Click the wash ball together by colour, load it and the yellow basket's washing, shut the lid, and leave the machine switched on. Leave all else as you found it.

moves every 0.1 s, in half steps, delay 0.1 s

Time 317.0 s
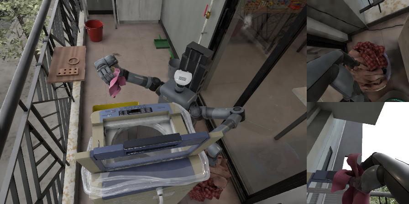C551 R463671416560523424479412457000t528541623i525560626m506548616r487546614e458750516 L613801372479581554437447556090t517508623i528403626m506399625r483399621e666747431

R572510427526496503500
R574522427530498504500
R572528427533498506500
R572532427535498505500e543458453
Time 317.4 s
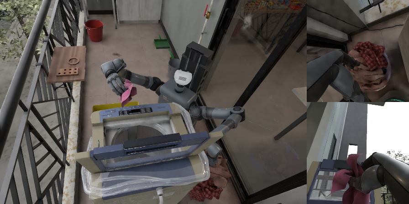C551 R479675400561541433483424438000t528541623i525560626m506548616r487546614e465742505 L613801372479581554437447556090t517508623i528403626m506399625r483399621e666747431

R568540428532498504500e542466456
R563544434526500503500e534478458
R554552440521500503500e524492465
R544556449515500502500e514502474
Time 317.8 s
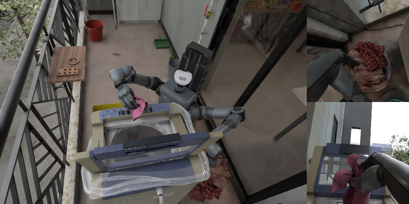C551 R493686385561556444486438423000t528541623i525560626m506548616r487546614e472736496 L613801372479581554437447556090t517508623i528403626m506399625r483399621e666747431

R538562457511500501500e500512484
R533566460506500500500e491518490
R526570466504500501500e486522495
R523574469e483526498
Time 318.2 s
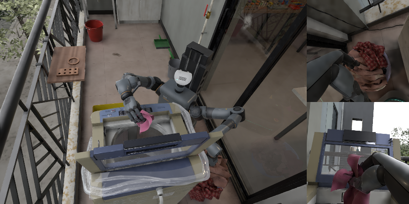C551 R500700376561560448486443419000t528541623i525559626m506548616r487546614e471740493 L613801372479581554437446556090t517508623i528403626m506399625r483399621e666747431

R521574470e484526500
R521574472e485522498
R518566474e489520497
R515550479e493516496
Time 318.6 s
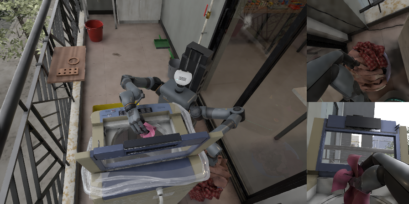C551 R505714371560560448486443419000t528541623i525559626m506548616r487546614e469744493 L613801372479581554437446556090t517508623i528403626m506399625r483399621e666747431

R508530490e495508497
R503510497
hold
hold
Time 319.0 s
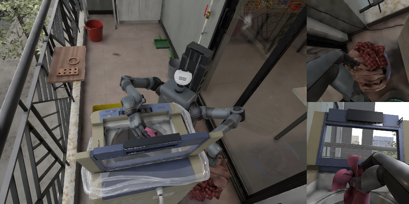C551 R506720368560560448486443419000t528541623i525559626m506548616r487546614e468746493 L613801372479581554437446556090t517508623i528403626m506399625r483399621e666747431

hold
hold
hold
R498498501
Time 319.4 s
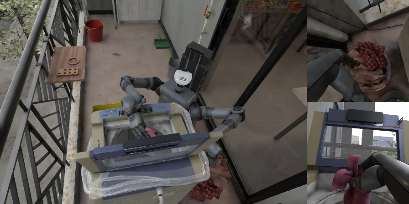C551 R506720368560560448486443419000t528541623i525559626m506548616r487546614e468746493 L613801372479581554437446556090t517508623i528403626m506399625r483399621e666747431

hold
R500498500
hold
hold
hold
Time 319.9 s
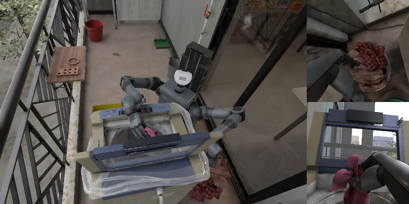C551 R506719368560560448486443419000t528541623i525559626m506548616r487546614e468746492 L613801372479581554437446556090t517508623i528403626m506399625r483399621e666747431

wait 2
Rt495490501i500504500m500507504r499507504
Rt494484502
Rt494482503i501509502m500507504r499507504
Rt496480503i501509502m500508504r499508503
Rt497480501i501509502m500508504r499508503
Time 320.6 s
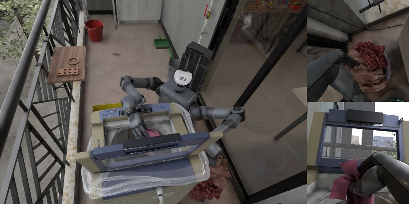C551 R506719368560560448486443419018t522525625i525566627m506555620r487553618e468746492 L613801372479581554437446556090t517508623i528403626m506399625r483399621e666747431

Rt498480500i501509501m500508504r499508503
Rt498480498i501509500m500508503r499508503
Rt498485498i501509500m500508503r499508502
Rt498486498i501509500m500508503r499508502
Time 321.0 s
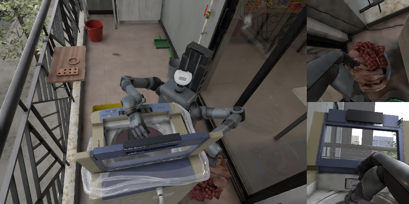C551 R506719368560560448486443419056t519499625i526578628m506566625r486565623e468746492 L613801372479581554437446556090t517508623i528403626m506399625r483399621e666747431

Rt498489497i501509499m500509502r499509502
Rt499491498i501509499m500509502r499509501
Ri501509499m500509502r499509501
Ri501509498m500509501r499509501
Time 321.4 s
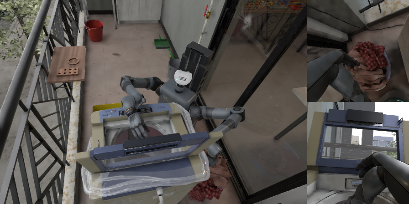C551 R506719368560560448486443419078t517488622i527590628m506577628r485576624e468746492 L613801372479581554437446556090t517508623i528403626m506399625r483399621e666747431

Ri501509499m500508501r499509501
Ri501506498m500507500r499509500
R497498505498500501500t500509502i501506498m500495496r500496496
R483490523493504506500t500515502i500498499r499506496
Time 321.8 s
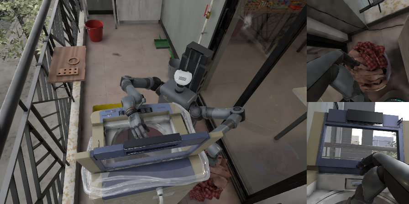C551 R506719369560560447486443419086t517488622i528598626m506584628r484584624e468746493 L613801372479581554437446556090t517508623i528403626m506399625r483399621e666747431

R466478542487508512500t500517501i499491499r500503497
R452466562479510516500t500513500i499490499r500500499
R445460573474512519500t499511500i499491500r500496499e473496584
R442458576475514521500t499512500i499490500e478496589
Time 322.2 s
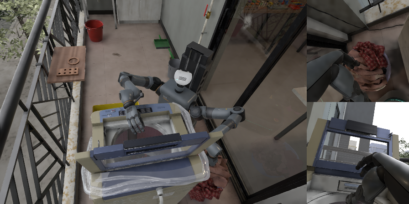C551 R496713381549558434488430430059t517506623i527588625m506577625r484583621e462745507 L613801372479581554437446556090t517508623i528403626m506399625r483399621e666747431

R442460578475514521500t500502500i500499500m500499500r501494500e483502585
R440466576475514521500t500506500i500497500m500497499e487508582
R438470577475514521500t500502500i500498500m500500499e491512581
R439478581472512520500t500504500i500495500m500501500e494516585
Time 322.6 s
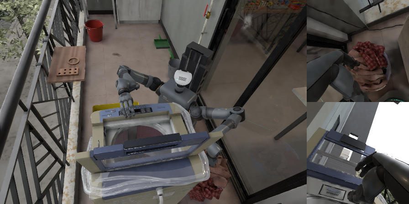C551 R482704397531550419494416446049t517514624i527583625m506576624r485578621e459747526 L613801372479581554437446556090t517508623i528403626m506399625r483399621e666747431

R437492581474512519500t500503500i500496500
R434510578474514517500t501500500i500499500
R435522575474512513500t500508499i500496499m500498499
R455528556484506509500t500501500i500498500m500499500e498546556
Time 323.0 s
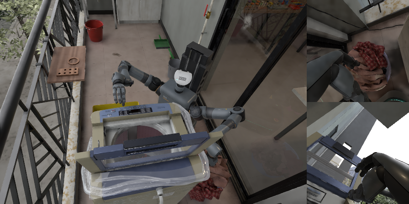C551 R469704413518537409500407463046t517515624i527580625m506577625r485577621e459751541 L613801372479581554437446556090t517508623i528403626m506399625r483399621e666747431

R476528533489504505500t500505500i500497500m500498500e485562521
R479530522492504502500t500497500i500499500m500501500e484564509
R480528524492502502500t500498500m500501500e488560509
R476526527490502503500e492558515
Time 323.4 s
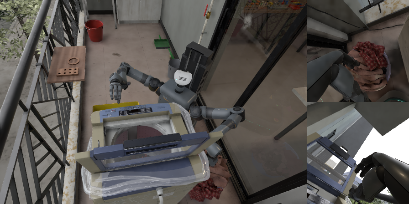C551 R462710421513530405503405470041t517518623i526577625m506576624r485577621e458762550 L613801372479581554437446556090t517508623i528403626m506399625r483399621e666747431

R475538530490504503500e494564518
R469552533490504501500
R465562538487504499500
R462572543485504500500
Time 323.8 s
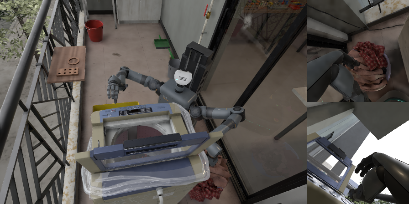C551 R456719428510522403504403478043t517517623i526577624m506577624r485577621e457777554 L613801372479581554437446556090t517508623i528403626m506399625r483399621e666746431

R457582549486504502500
R458588551488504501500
R461588550487504499500
R461588550489504499500e536554542
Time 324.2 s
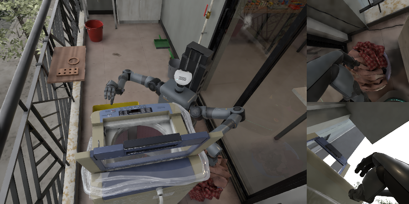C551 R446739440505511401504401489043t517517623i526577624m506577624r485577621e464796566 L613801372479581554437446556090t517508623i528403626m506399625r483399621e666746431

R464588553492504500500e541546545
R471588555494504502500
R476590556
R480588557500502500500
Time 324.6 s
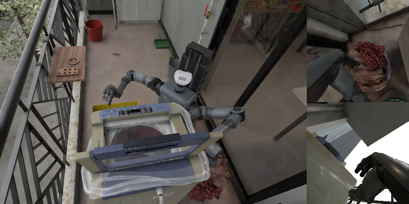C551 R439757452501506400505400494043t517517623i526577624m506577624r485577621e473804576 L613801372479581554437446556090t517508623i528403626m506399625r483399621e666747431

R483588560504502501500
R488586563506502500500
R494586564510502499500
R501584564513502501500
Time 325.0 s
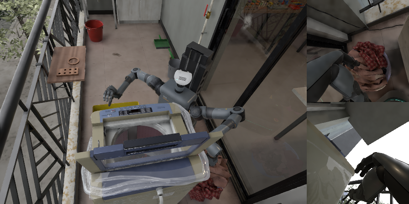C551 R437774464499510400505401490043t517517623i526577624m506577624r485577621e481804584 L613801372479581554437446556090t517508623i528403626m506399625r483399621e666747431

R505582565515502500500
R508580568518500499500e550468540
R512580569523500500500e550460539
R516580568525500500500e554476533
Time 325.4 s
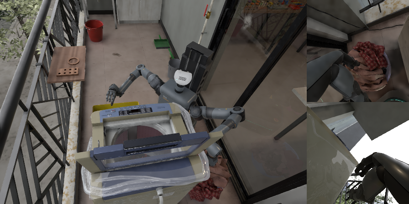C551 R439794481497524403506403475043t517517623i526577624m506577624r485577621e496798596 L613801372479581554437446556090t517508623i528403626m506399625r483399621e666747431

R519578570525500500500e559502526
R519578570525500500500e564514522
R520578569527500499500e562524515
R521578569527500499500e561524511
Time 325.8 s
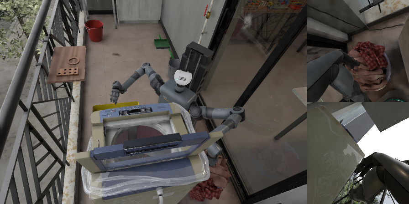C551 R443811496496542409506410458043t517517623i526577624m506577624r485577621e510800600 L613801372479581554437446556090t517508623i528403626m506399625r483399621e666747431

R519580570527502499500e558522507
R520578567525502500500e554526502
R520576567525500502500e551528499
R520576567527500501500e548528495
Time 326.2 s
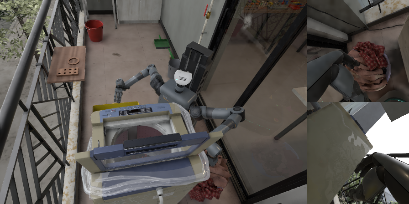C551 R447828512494559419506420441043t517517623i526577624m506577624r485577621e522806601 L613801372479581554437446556090t517508623i528403626m506399625r483399621e666747431

R520578567527502499500e545532490
R520576567525502500500e542534487
R520576567525500502500e539536483
R520576567527500501500e536538480
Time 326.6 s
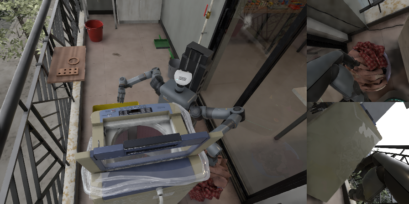C551 R452846527492573432506432426043t517517623i526577624m506577624r485577621e533814598 L613801372479581554437446556090t517508623i528403626m506399625r483399621e666747431

R519574565527500499500e532532481
R521574565527500499500e526526483
R523576564527498501500e522512490
R526576566529498501500e519508493
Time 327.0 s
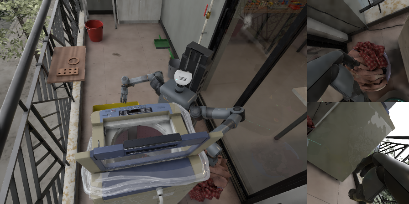C551 R457863543492585448506448415043t517517623i526577624m506577624r485577621e539819595 L613801372479581554437446556090t517508623i528403626m506399625r483399621e666747431

R528574565529496499500e517506493
R529574563531496498500e513494501
R529574563531494500500e508484508
R532572564533492499500e511494501
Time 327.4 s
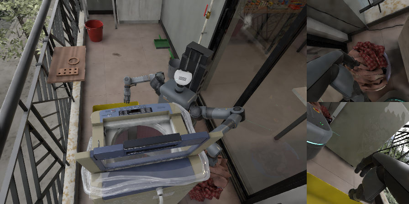C551 R463880558494595468508469405043t517517623i526577624m506577624r485577621e542819595 L613801372479581554437446556090t517508623i528403626m506399625r483399621e666747431

R533572562533492499500e511504495
R535574561533492499500e510496499
R535574561534492497500e505488505
R535574561534492497500
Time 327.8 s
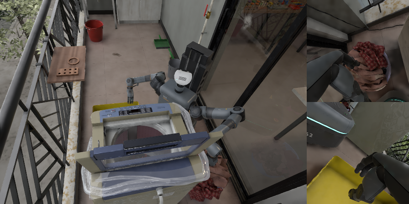C551 R470894570495599489514490401043t517517623i526577624m506577624r485577621e544819594 L613801372479581554437446556090t517508623i528403626m506399625r483399621e666747431

R534570557533492499500
R529558548527494499500
R520540536518496499500
R511520518510498499500
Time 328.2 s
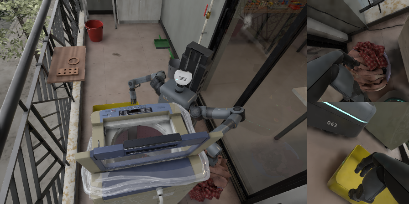C551 R477908583497599511519511402043t517517623i526577624m506577624r485577621e544817595 L613801372479581554437446556090t517508623i528403626m506399625r483399621e666747431

hold
hold
hold
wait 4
R483510505t500503500i500497500m500497500r500496500
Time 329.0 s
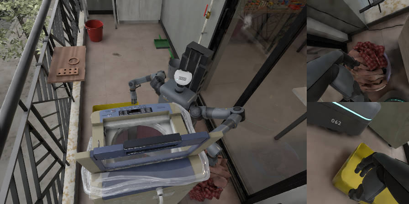C551 R478910584497599514519514403043t517517623i526577624m506577624r485577621e544817595 L613801372479581554437446556090t517508623i528403626m506399625r483399621e666747431

R468520511t500505500i500496500m500495500r500495500
R473528509i500496500r500495500
R487532506t500504500i500496500m500495500r500495500
R496534501t500503500i500496500m500495500r500496500
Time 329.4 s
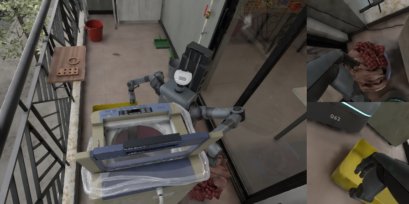C551 R473915586497599513519514403035t517521623i526573624m506572624r485572621e538821594 L613801372479581554437446556090t517508623i528403626m506399625r483399621e666747431

R500532500t500503500i500496500
R500520500t500499500i500501500m500501500
R500506500t500505499i500498500m500499500r500499500
Rt500501500
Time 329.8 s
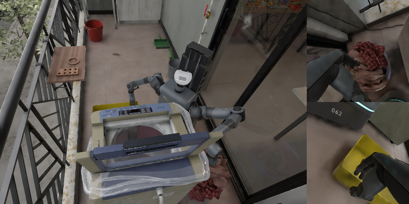C551 R473920586497599513519514403030t517523623i526570624m506569624r485569621e536823593 L613801372479581554437446556090t517508623i528403626m506399625r483399621e666747431

Rt500504500i500498500
R500500500t500500501r500498500
Rt500504500i500496500m500496500r500495500
Rt500504500m500496500
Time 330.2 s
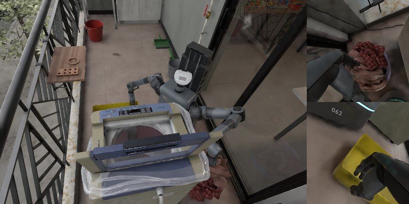C551 R473920586497599514519514403025t517526624i525568624m506567624r486567621e536823593 L613801372479581554437446556090t517508623i528403626m506399625r483399621e666747431

Rt500505500i500496500m500495500r500495500
Rt500504500i500496500m500495500r500495500
Rt500504500i500496500m500495500r500495500
Rt500504500i500496500m500495500r500495500
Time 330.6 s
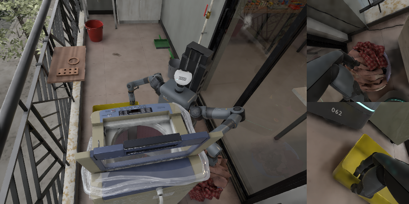C551 R473920586497599514519514403013t517531624i525562624m506561624r486560621e536823593 L613801372479581554437446556090t517508623i528403626m506399625r483399621e666747431

Rt500504500i500496500m500495500r500495500
Rt500504500i500496500m500495500r500495500
Rt500504500i500496500m500495500r500494500
Rt500504500i500495500m500495500
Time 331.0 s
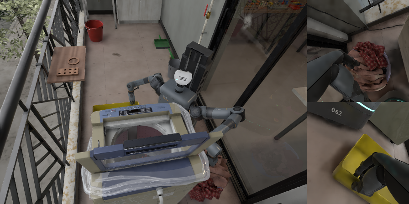C551 R473920586497599513519514403004t517536624i524558625m506556625r487555621e536823593 L613801372479581554437446556090t517508623i528403626m506399625r483399621e666747431

Rt500504500i500495500m500501500r500499500
Rt499500500i500495500
Rt500504498i500499499m500498499r500498499
Rt501510497i500497498m500495499
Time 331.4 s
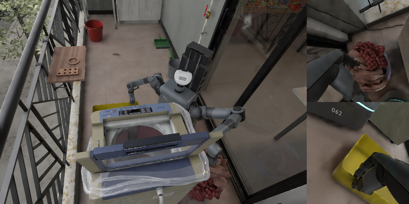C551 R473920586497599514519514403001t517536624i524554625m506556625r487554622e536823593 L613801372479581554437446556090t517508623i528403626m506399625r483399621e666747431

Rt502516494i500494497m500493498r500497499
Rt502516494i499493497r500497499
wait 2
Rt502515495
R501500502
R508500508
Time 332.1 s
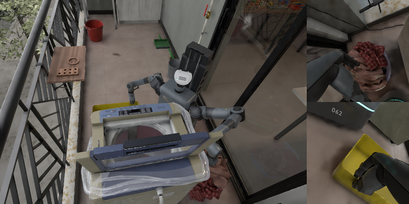C551 R473920586497599513519514403000t517538623i524553624m506554625r487553621e536823593 L613801372479581554437446556090t517508623i528403626m506399625r483399621e666747431

R519500516
R531500525
R537502531e527494499
R540502533e529496499
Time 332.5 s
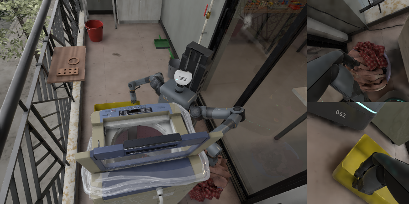C551 R478920591497599513519514403000t517539623i524554624m506554625r487553621e540822593 L613801372479581554437446556090t517508623i528403626m506399625r483399621e666747431

R542502534500498500500
R543502536
R543504536
R542504534m500494497r500497499
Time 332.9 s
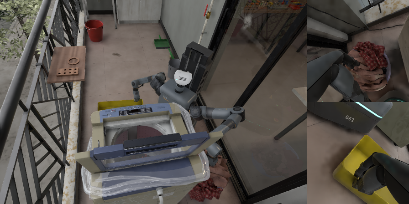C551 R487920598496599513520514403000t517539623i524554624m506553625r487553621e546820593 L613801372479581554437446556090t517508623i528403626m506399625r483399621e666747431

R542504534
R542504534
R543506536
R542506534
